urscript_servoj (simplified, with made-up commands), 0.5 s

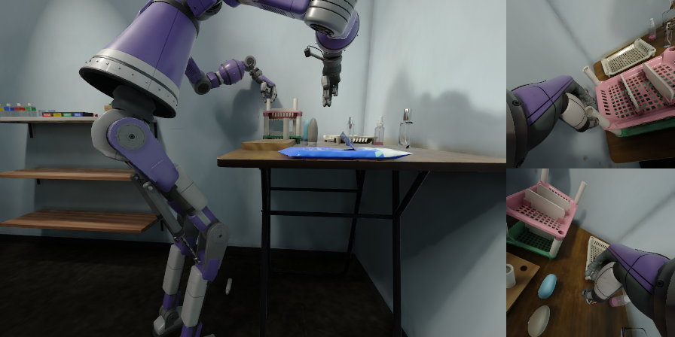R joints 63 58 -39 109 62 -64 8, 516 -232 917, 0 0 -100, 87 50 0, 24, tips 15 27 124, 24 66 125, 7 66 125, -10 40 66. L joints 76 36 -31 88 58 -79 -6, 610 202 975, 0 -1 -100, -85 53 -1, 14, tips 15 -32 124, 24 -60 125, 7 -61 125, -11 -43 56. Torso joints 436. Base. Camera -280 -763 806, 62 77 -16, 78 -63 0
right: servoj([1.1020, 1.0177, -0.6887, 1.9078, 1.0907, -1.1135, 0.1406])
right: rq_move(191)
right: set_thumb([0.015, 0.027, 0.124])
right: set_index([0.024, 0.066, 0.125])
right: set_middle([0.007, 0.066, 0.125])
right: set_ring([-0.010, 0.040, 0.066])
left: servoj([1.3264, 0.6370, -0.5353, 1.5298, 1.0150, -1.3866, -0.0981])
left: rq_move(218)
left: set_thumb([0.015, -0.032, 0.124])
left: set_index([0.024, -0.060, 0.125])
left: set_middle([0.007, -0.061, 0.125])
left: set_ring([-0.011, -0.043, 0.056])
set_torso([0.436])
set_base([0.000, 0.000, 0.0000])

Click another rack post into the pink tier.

right: servoj([1.1034, 1.0173, -0.6885, 1.9077, 1.0911, -1.1145, 0.1406])
right: set_index([0.024, 0.067, 0.125])
left: servoj([1.3276, 0.6366, -0.5352, 1.5279, 1.0149, -1.3863, -0.0996])
left: rq_move(255)
left: set_thumb([0.016, -0.040, 0.122])
left: set_index([0.023, -0.056, 0.124])
left: set_middle([0.006, -0.058, 0.123])
left: set_ring([-0.010, -0.042, 0.056])
set_base([0.000, 0.000, -0.0001])
